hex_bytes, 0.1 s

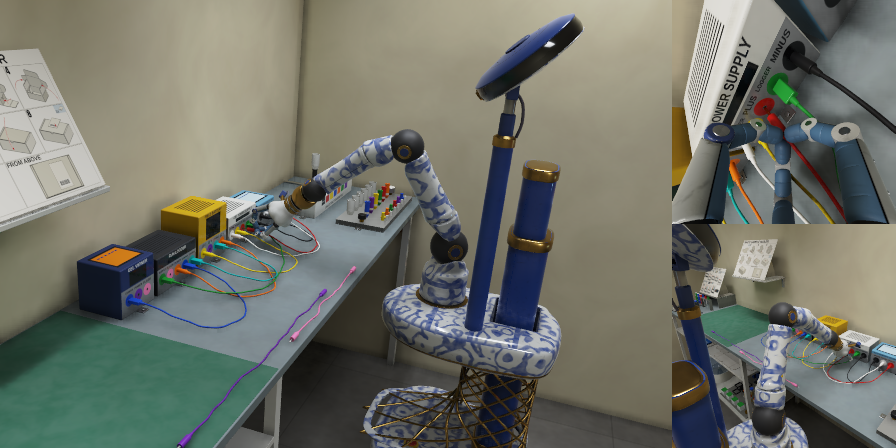R -200 729 1961, -71 67 22, 64 75 -20, 4, tips 0 -10 131, 9 4 133, -9 4 133. Base. Camera 1573, 3 33 94, 100 -8 0

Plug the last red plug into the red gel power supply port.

7FD7F7807800800800FFF800800800800800800800800800800800800
